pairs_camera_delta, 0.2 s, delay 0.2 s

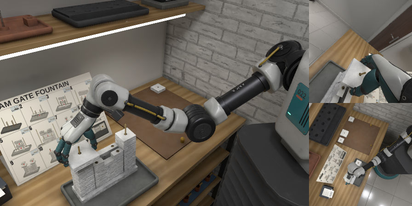R -230 157 762, -7 81 58, -75 34 -56, 83, tips 15 -2 125, 24 96 126, 6 96 125, -10 43 56, -22 42 51. Base. Camera 1575, 6 -83 -56

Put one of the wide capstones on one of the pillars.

position x=-1 y=+1 z=+0 rotation rx=+0.0 ry=+0.0 rz=+0.1 grip=+11 thumb thumb_x=+0 thumb_y=-7 thumb_z=-1 index index_x=+0 index_y=+6 index_z=+0 middle middle_x=+0 middle_y=+8 middle_z=+0 ring ring_x=+0 ring_y=-1 ring_z=+1 little little_x=+0 little_y=+0 little_z=+0 | base forward=+0 left=+0 turn_left=+0.0
